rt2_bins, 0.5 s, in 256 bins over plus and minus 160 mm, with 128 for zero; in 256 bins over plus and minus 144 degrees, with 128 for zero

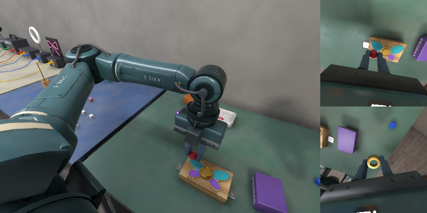R 443 -137 123, 0 0 -100, 74 -67 0, 36. L 361 157 84, 0 0 -100, 10 -100 0, 22. Base. Camera 97 56 427, 63 52 -58, 64 -77 0

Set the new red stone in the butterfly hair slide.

0 128 128 128 128 128 128 196 129 98 112 128 128 128 255 128 128 128
